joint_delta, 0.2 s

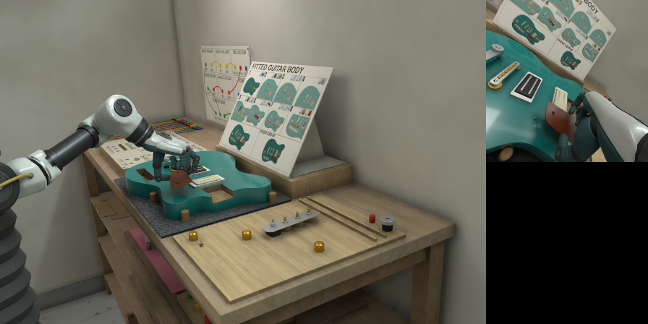R joints -3 12 109 -18 -73 46, 422 -364 921, 9 -7 -99, 75 -65 11, 26, tips 17 19 107, 17 74 108, 6 45 64, -10 43 57, -22 41 52. Torso joints 457. Base. Camera -340 -1070 1272, 79 53 -30, 54 -84 -7

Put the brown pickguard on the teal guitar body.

R490488491518552448485t500504499i500496499m500500500r500500500l500500500 B500500500
